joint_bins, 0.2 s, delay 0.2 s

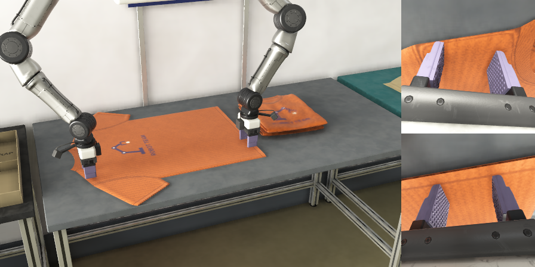R joints -29 45 -73 84 -27 -37 9, -132 -312 827, 0 0 -100, -100 -2 0, 60. L joints -14 45 -99 83 -30 -43 30, -144 306 827, 0 0 -100, 100 2 0, 60. Torso joints 674. Base. Camera -1640 406 1718, 84 -29 -46, -33 -94 -1

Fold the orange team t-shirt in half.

128 126 128 124 127 130 128 163 128 126 129 123 127 130 129 163 128 128 128 128
